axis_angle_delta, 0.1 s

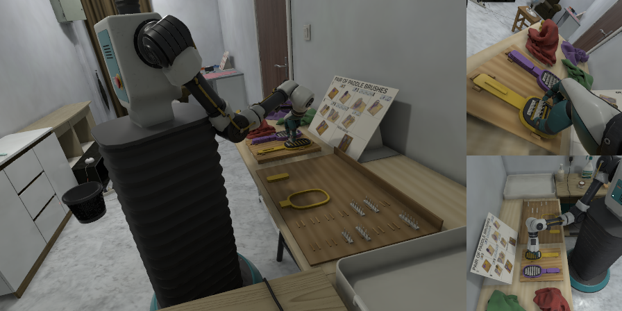R 526 -96 72, 1 0 -100, 43 90 0, 26, tips 15 19 124, 15 74 125, 6 45 62, -10 42 56, -22 42 51. Base. Camera -270 -858 525, 48 77 -42, 80 -58 -14

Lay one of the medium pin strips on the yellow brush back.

position: -0.1 0.0 -0.1; gripper: 1.1; thumb: 0.1 1.5 -0.2; index: 0.2 -1.4 -0.2; middle: 0.0 -0.1 0.1; ring: 0.0 0.0 0.1; little: 0.0 0.0 0.0
base: 0.0 0.0 0.0
